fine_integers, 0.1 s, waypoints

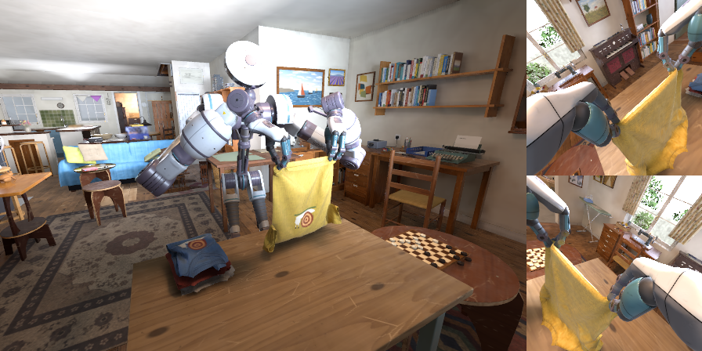R 622 -27 1121, -4 16 -99, 84 54 5, 0, tips 22 55 151, 32 69 154, 6 66 152. L 567 222 1120, 3 -15 -99, -99 15 -5, 0, tips 23 -53 151, 29 -72 154, 5 -66 152. Base. Camera 1388 -335 1308, -92 30 -27, 31 95 -2
62187,-2651,112092,-14393,-26628,-1845,0,2162,5465,15067,3212,6939,15422,569,6594,15232,56718,22229,111962,19841,-23277,1979,0,2264,-5255,15110,2929,-7152,15421,529,-6581,15191,0,0,0

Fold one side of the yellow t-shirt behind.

61293,-2849,113393,-14121,-26670,-1884,5,2565,8183,13751,2913,4900,14484,608,6011,14909,55887,21959,113254,19617,-23431,2101,0,2573,-8154,13707,2894,-4855,14419,604,-5946,14892,46,2,1
